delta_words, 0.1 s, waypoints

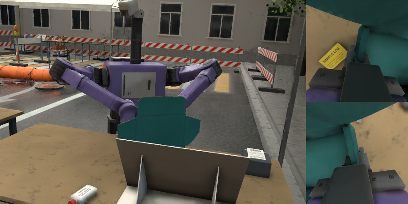R -72 531 1055, 10 95 -30, -95 0 -30, 14. L 143 529 1120, 10 95 -29, -95 0 -30, 14. Base. Camera 1388, 1 25 97, 100 -6 0

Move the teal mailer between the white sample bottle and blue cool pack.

R left 43 down 10 away 15 cw 6 close 4 L left 38 down 10 near 5 cw 6 close 4 B500500500
